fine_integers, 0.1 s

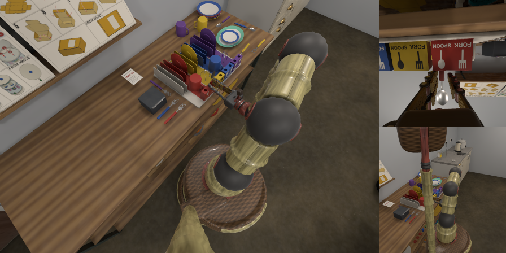R 498 -216 104, 95 32 -1, -32 95 -1, 26. Base. Camera 28 161 839, 36 -17 -92, -44 -90 0
49819,-21567,10427,-2664,15653,2535,2616,0,0,0

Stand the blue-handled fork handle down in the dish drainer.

48611,-21883,10436,-2783,15708,2558,2618,3,23,0
